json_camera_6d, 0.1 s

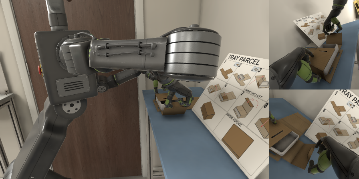R 185 76 703, 1 91 42, 99 -6 12, 31, tips 16 14 109, 15 78 110, 6 44 74, -10 40 66, -21 39 60. L 164 29 931, 19 97 -13, -73 23 65, 47, tips 12 -5 123, 15 -89 124, 6 -44 75, -10 -41 66, -22 -39 60. Base. Camera 354, -5 -95 -30
{"right": {"position": [0.185, 0.076, 0.703], "rotation": [-0.137, -0.416, 0.899, 0.991, -0.063, 0.122], "gripper": 0.031, "thumb": [0.016, 0.014, 0.109], "index": [0.015, 0.078, 0.110], "middle": [0.006, 0.044, 0.074], "ring": [-0.010, 0.040, 0.066], "little": [-0.021, 0.039, 0.060]}, "left": {"position": [0.164, 0.029, 0.931], "rotation": [-0.658, 0.027, -0.752, -0.728, 0.233, 0.645], "gripper": 0.047, "thumb": [0.012, -0.005, 0.123], "index": [0.015, -0.089, 0.124], "middle": [0.006, -0.044, 0.075], "ring": [-0.010, -0.041, 0.066], "little": [-0.022, -0.039, 0.060]}, "base": [0.000, 0.000, 0.000]}

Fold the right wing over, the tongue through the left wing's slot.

{"right": {"position": [0.183, 0.073, 0.695], "rotation": [-0.157, -0.433, 0.888, 0.988, -0.061, 0.145], "gripper": 0.046, "thumb": [0.016, 0.006, 0.123], "index": [0.016, 0.089, 0.126], "middle": [0.006, 0.044, 0.075], "ring": [-0.010, 0.040, 0.066], "little": [-0.021, 0.039, 0.059]}, "left": {"position": [0.163, 0.039, 0.931], "rotation": [-0.658, 0.017, -0.753, -0.736, 0.199, 0.647], "gripper": 0.045, "thumb": [0.012, -0.004, 0.123], "index": [0.016, -0.085, 0.125], "middle": [0.006, -0.044, 0.075], "ring": [-0.010, -0.041, 0.066], "little": [-0.021, -0.039, 0.060]}, "base": [0.000, 0.000, 0.000]}
